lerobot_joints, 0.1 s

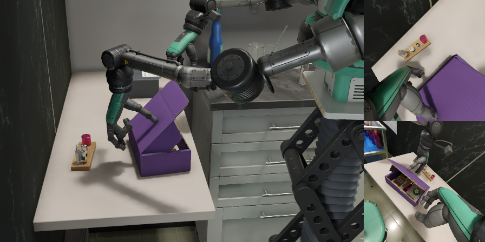R joints 36 69 -45 122 72 -63 20, 395 -194 183, -21 8 -97, 86 48 -15, 22, tips 25 33 124, 25 72 127, 6 68 126, -10 40 68, -22 39 60. L joints 59 -2 -50 43 42 -93 42, 515 3 95, -63 -9 -77, -76 -12 64, 96, tips 15 9 123, 24 -106 124, 6 -106 126, -10 -40 66, -21 -39 60. Torso joints 400. Base. Camera 347 1094 660, 4 -90 -44, -100 -5 2
{"right_j1.pos": 36.3, "right_j2.pos": 69.0, "right_j3.pos": -44.7, "right_j4.pos": 122.3, "right_j5.pos": 71.6, "right_j6.pos": -63.2, "right_j7.pos": 20.3, "right_grip.pos": 23, "right_thumb_x.pos": 24.6, "right_thumb_y.pos": 32.8, "right_thumb_z.pos": 124.3, "right_index_x.pos": 24.6, "right_index_y.pos": 71.9, "right_index_z.pos": 126.5, "right_middle_x.pos": 6.0, "right_middle_y.pos": 67.7, "right_middle_z.pos": 126.3, "right_ring_x.pos": -10.2, "right_ring_y.pos": 39.7, "right_ring_z.pos": 67.5, "right_little_x.pos": -21.5, "right_little_y.pos": 38.7, "right_little_z.pos": 59.9, "left_j1.pos": 59.4, "left_j2.pos": -2.0, "left_j3.pos": -49.9, "left_j4.pos": 43.4, "left_j5.pos": 41.7, "left_j6.pos": -92.8, "left_j7.pos": 42.2, "left_grip.pos": 100, "left_thumb_x.pos": 15.2, "left_thumb_y.pos": 9.3, "left_thumb_z.pos": 123.1, "left_index_x.pos": 23.7, "left_index_y.pos": -105.9, "left_index_z.pos": 124.2, "left_middle_x.pos": 6.5, "left_middle_y.pos": -105.9, "left_middle_z.pos": 125.6, "left_ring_x.pos": -10.0, "left_ring_y.pos": -40.2, "left_ring_z.pos": 66.1, "left_little_x.pos": -21.5, "left_little_y.pos": -38.7, "left_little_z.pos": 59.6, "t1.pos": 400.4, "forward.pos": 0.0, "left.pos": 0.0, "turn_left.pos": 0.0}

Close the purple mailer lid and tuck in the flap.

{"right_j1.pos": 36.3, "right_j2.pos": 69.0, "right_j3.pos": -44.7, "right_j4.pos": 122.3, "right_j5.pos": 71.6, "right_j6.pos": -63.2, "right_j7.pos": 20.3, "right_grip.pos": 41, "right_thumb_x.pos": 68.6, "right_thumb_y.pos": 81.8, "right_thumb_z.pos": 92.3, "right_index_x.pos": 26.6, "right_index_y.pos": 137.9, "right_index_z.pos": 102.5, "right_middle_x.pos": 5.0, "right_middle_y.pos": 137.7, "right_middle_z.pos": 115.3, "right_ring_x.pos": -16.2, "right_ring_y.pos": 95.7, "right_ring_z.pos": 120.5, "right_little_x.pos": -29.5, "right_little_y.pos": 64.7, "right_little_z.pos": 101.9, "left_j1.pos": 59.1, "left_j2.pos": -1.8, "left_j3.pos": -50.1, "left_j4.pos": 44.0, "left_j5.pos": 41.5, "left_j6.pos": -92.7, "left_j7.pos": 42.5, "left_grip.pos": 100, "left_thumb_x.pos": 15.3, "left_thumb_y.pos": 7.6, "left_thumb_z.pos": 123.5, "left_index_x.pos": 23.7, "left_index_y.pos": -105.5, "left_index_z.pos": 123.9, "left_middle_x.pos": 6.4, "left_middle_y.pos": -106.1, "left_middle_z.pos": 125.6, "left_ring_x.pos": -10.1, "left_ring_y.pos": -40.3, "left_ring_z.pos": 66.2, "left_little_x.pos": -20.9, "left_little_y.pos": -38.7, "left_little_z.pos": 59.0, "t1.pos": 400.4, "forward.pos": 0.2, "left.pos": 0.0, "turn_left.pos": 0.0}
